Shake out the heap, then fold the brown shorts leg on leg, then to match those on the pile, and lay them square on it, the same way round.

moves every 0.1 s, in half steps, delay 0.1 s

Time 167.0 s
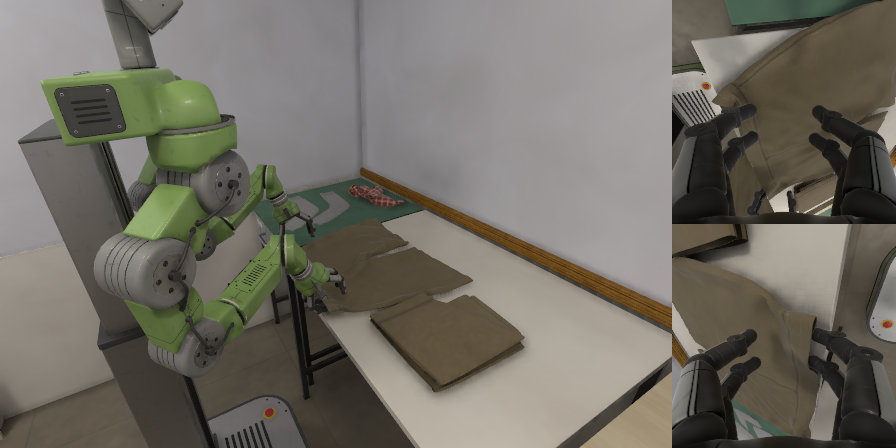C526 R490660456540584536423552463059t519463647i518537647m482537647r482463647e433610364 L464648526537593497587466535061t518539647i518462647m482461647r482539646e394618473

L502490498488470504500
L500490498488470502500
L500492498490470501500
L500494498490468501500
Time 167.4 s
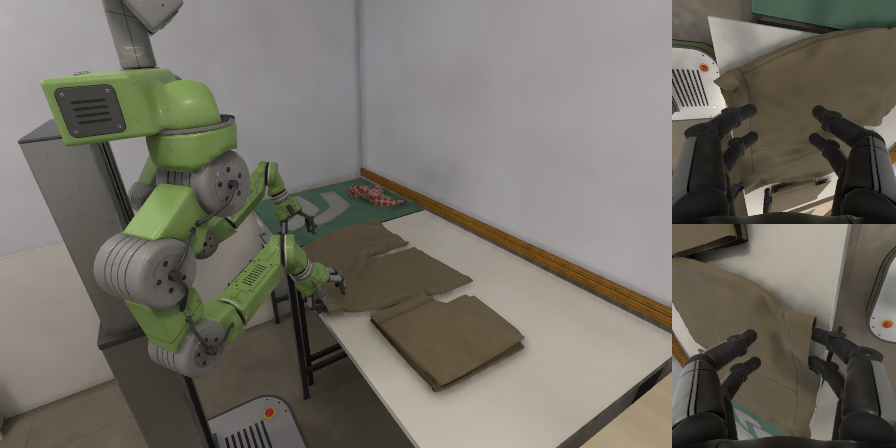C526 R490660456540584536423552463059t519463647i518537647m482537647r482463647e433610364 L464646525535594498578472555061t518539647i518462647m482461647r482539646e395618474

L500494498488468502500
L498496498488470502500
L498498498490472501500
L498498498494482501500
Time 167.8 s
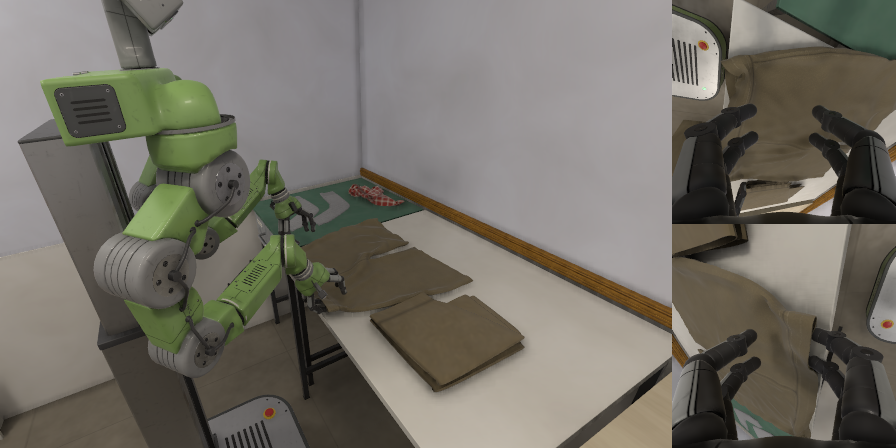C526 R490660456540584536423552463059t519463647i518537647m482537647r482463647e433610364 L464645525535594498563478575061t518539647i518462647m482461647r482539646e395618474

hold
hold
hold
hold
Re500520502 Le500498500
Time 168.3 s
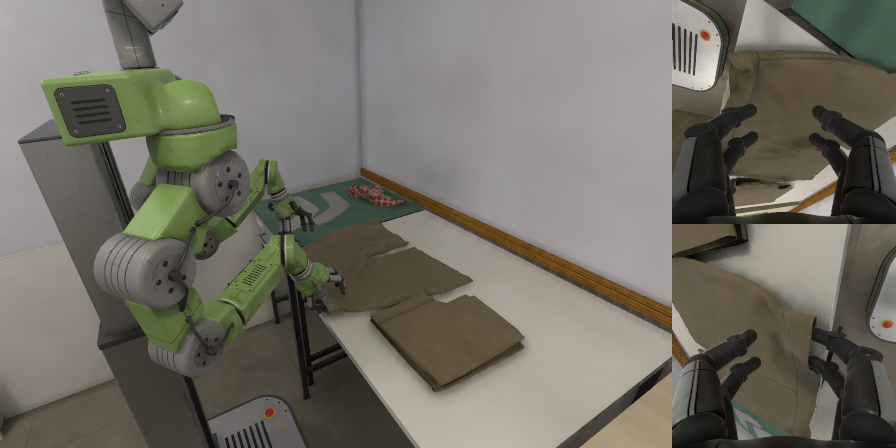C526 R490660456540584536423552463059t519463647i518537647m482537647r482463647e433610364 L464645525534594499557480580061t518539647i518462647m482461647r482539646e395618474

Re500518502 Le502506502
hold
hold
hold
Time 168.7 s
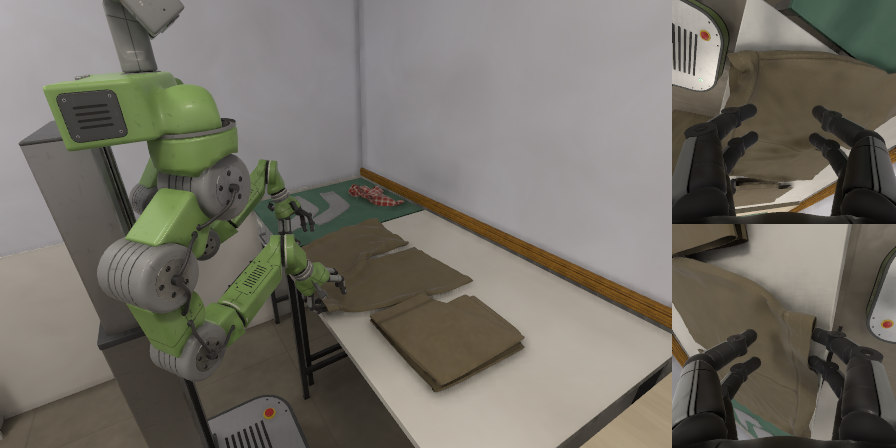C526 R490660456540584536423552463059t519463647i518537647m482537647r482463647e433613365 L464645525534594499557480580061t518539647i518462647m482461647r482539646e395619475

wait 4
R491498495
R483498492
R479498491
R479498491
